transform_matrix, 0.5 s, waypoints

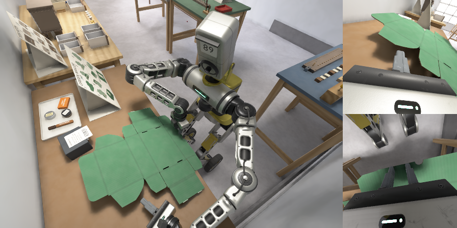R 252 10 2, 0 0 -100, 13 99 0, 30. L 608 219 58, 24 -95 -20, -97 -24 0, 0. Base. Camera 622 378 806, -40 -47 -79, -79 62 3
right matrix: -0.991 0.131 -0.001 0.252 0.131 0.991 -0.001 0.010 0.001 -0.001 -1.000 0.002; gripper: 0.030
left matrix: 0.050 -0.970 0.238 0.608 -0.196 -0.244 -0.950 0.219 0.979 0.001 -0.202 0.058; gripper: 0.000
base: 0.000 0.000 0.000

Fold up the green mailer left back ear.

right matrix: -0.992 0.130 -0.004 0.251 0.130 0.992 -0.004 0.010 0.003 -0.005 -1.000 -0.002
left matrix: 0.037 -0.976 0.215 0.610 -0.180 -0.218 -0.959 0.204 0.983 -0.003 -0.183 0.056
